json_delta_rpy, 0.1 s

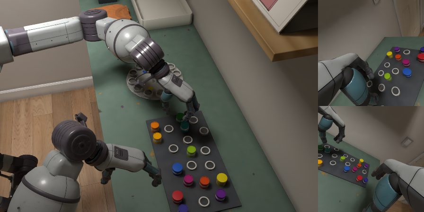R 680 -306 227, 0 0 -100, 100 0 0, 119, tips 21 -14 152, 30 130 154, 6 130 155. L 847 -19 172, -1 1 -100, -95 31 1, 44, tips 22 -26 153, 34 -90 154, 9 -90 154. Base. Camera 732 -805 1088, 4 67 -74, 100 -6 0

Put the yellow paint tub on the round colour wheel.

{"left": {"position": {"x": 13.3, "y": -17.9, "z": -7.7}, "rotation": {"roll": 0.1, "pitch": -0.2, "yaw": -1.1}}}
